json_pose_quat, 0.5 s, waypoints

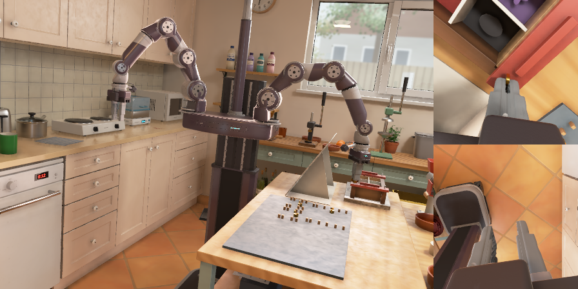R 320 -434 262, 0 0 -100, 0 -100 0, 27. L 10 605 114, 0 0 -100, 86 51 0, 3. Base. Camera 1740 576 486, -92 -34 -18, -36 93 10
{"right": {"position": [0.320, -0.434, 0.262], "rotation": [0.002, -1.000, 0.002, -0.001], "gripper": 0.027}, "left": {"position": [0.010, 0.605, 0.114], "rotation": [0.002, -0.496, -0.868, 0.001], "gripper": 0.003}, "base": [0.000, 0.000, 0.000]}

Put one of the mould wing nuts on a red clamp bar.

{"left": {"position": [0.011, 0.606, 0.113], "rotation": [-0.001, -0.767, -0.642, 0.003], "gripper": 0.000}}
